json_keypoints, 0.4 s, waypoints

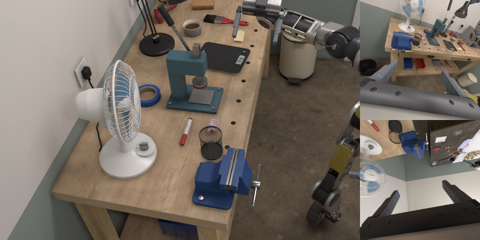R 343 -347 411, 74 41 -53, -52 85 -7, 110. L 379 72 240, 19 -87 -45, -95 -27 13, 110. Camera 1112 341 1147, -38 -58 -72, -76 64 -11
{"right": {"points": [253.5, -396.0, 474.5, 376.7, -401.9, 415.9, 309.1, -291.3, 406.8]}, "left": {"points": [357.0, 177.1, 294.4, 317.3, 54.8, 248.6, 441.4, 89.9, 232.1]}}

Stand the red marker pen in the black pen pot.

{"right": {"points": [256.0, -396.6, 464.5, 377.4, -400.8, 404.9, 312.4, -294.4, 396.0]}}
